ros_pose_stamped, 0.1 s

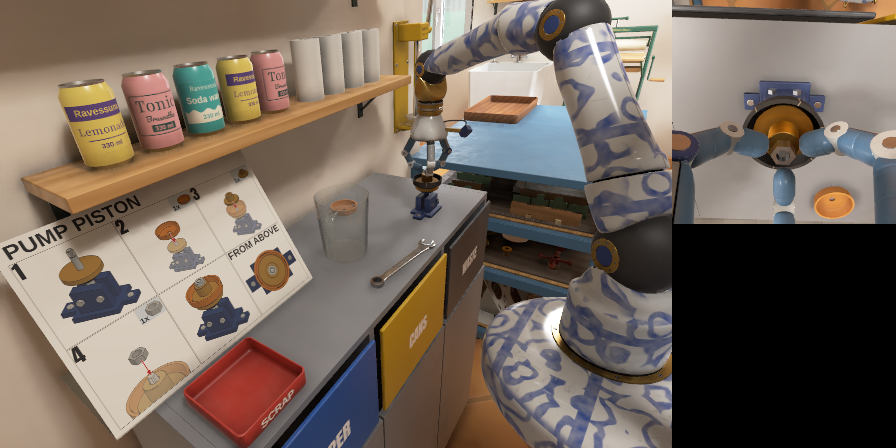R 521 -247 113, 2 -1 -100, 40 92 0, 28, tips 0 -22 133, 19 11 133, -19 11 132. Base. Camera 62 588 485, 61 -64 -48, -75 -66 -8
pose: {position: {x: 0.5213, y: -0.2473, z: 0.1127}, orientation: {x: 0.204, y: 0.979, z: -0.002, w: 0.009}}
gripper: {position: 0.0278}
thumb: {thumb_x: 0.0000, thumb_y: -0.0217, thumb_z: 0.1325}
index: {index_x: 0.0190, index_y: 0.0109, index_z: 0.1327}
middle: {middle_x: -0.0189, middle_y: 0.0112, middle_z: 0.1322}
base: {forward: 0.0000, left: 0.0000, turn_left: 0.000}

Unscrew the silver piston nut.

pose: {position: {x: 0.5220, y: -0.2470, z: 0.1134}, orientation: {x: 0.431, y: 0.903, z: 0.000, w: 0.007}}
gripper: {position: 0.0281}
thumb: {thumb_x: 0.0000, thumb_y: -0.0217, thumb_z: 0.1326}
index: {index_x: 0.0191, index_y: 0.0102, index_z: 0.1328}
middle: {middle_x: -0.0188, middle_y: 0.0115, middle_z: 0.1324}
base: {forward: 0.0001, left: 0.0001, turn_left: 0.000}
